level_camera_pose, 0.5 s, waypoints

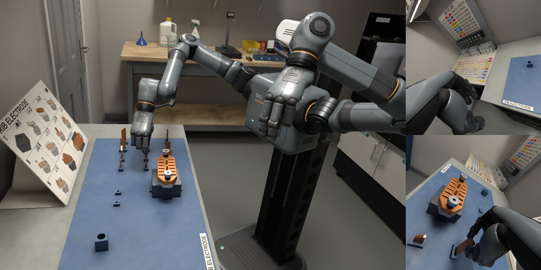R -159 556 943, 0 100 0, -13 0 -99, 4, tips 16 31 123, 25 60 124, 6 44 72, -13 40 64. L 180 274 603, 1 100 0, 52 -1 86, 35, tips 17 -21 124, 26 -72 125, 6 -72 124, -13 -40 67. Base. Camera 650, 4 45 89, 100 -9 0
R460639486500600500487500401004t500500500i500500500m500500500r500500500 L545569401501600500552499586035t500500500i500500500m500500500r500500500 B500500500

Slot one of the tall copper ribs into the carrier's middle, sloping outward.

R460637486500600500488500401000t502508498i499493497m500500495r500501495
